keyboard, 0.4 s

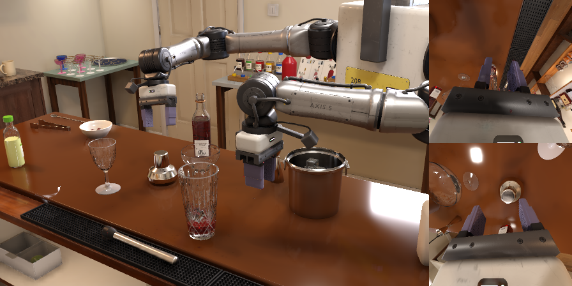R -174 447 1345, 3 94 -34, -89 17 41, 66. L 75 428 911, 0 100 0, -59 0 -81, 32. Base. Camera 629, -1 36 93, 100 4 0

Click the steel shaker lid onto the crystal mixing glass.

R> a4 f7 s6 i16 e2 j1
